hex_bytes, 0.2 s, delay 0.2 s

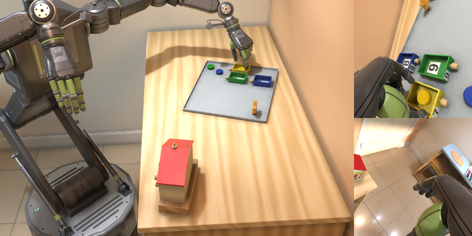R -300 640 946, 0 100 0, 43 1 -90, 96, tips 15 -12 123, 21 106 124, 4 106 125, -13 107 122, -28 104 102. L 229 945 1613, 10 100 1, -51 4 86, 33, tips 15 -14 124, 15 -80 125, 6 -44 72, -10 -40 63, -22 -40 57. Base. Camera 1000, -3 61 79, 100 4 0

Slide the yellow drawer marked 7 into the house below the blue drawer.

80080080080080080000080080080080080080080080080080080080080080080083C8307E88DF66DA649FA80080080080080080080080080080080580F800800800800800800
